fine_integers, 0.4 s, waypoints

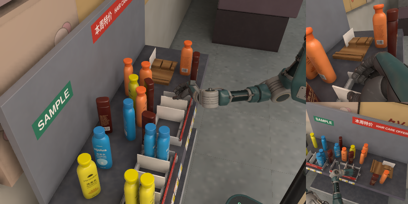R 573 -25 104, 75 20 -63, 36 -92 13, 26, tips 15 26 125, 21 67 126, 4 67 126, -12 68 122, -28 70 109. Base. Camera 89 929 975, 41 -64 -65, -84 -55 1
57281,-2511,10443,-27402,-5977,-13243,2581,1463,2630,12464,2123,6719,12603,388,6704,12551,-1228,6788,12167,-2771,6988,10945,0,0,0

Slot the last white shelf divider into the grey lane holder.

60192,-2304,15011,-25382,-11790,-11187,2634,1479,2595,12463,2120,6741,12603,390,6729,12550,-1226,6811,12165,-2776,6979,10946,-1,2,0
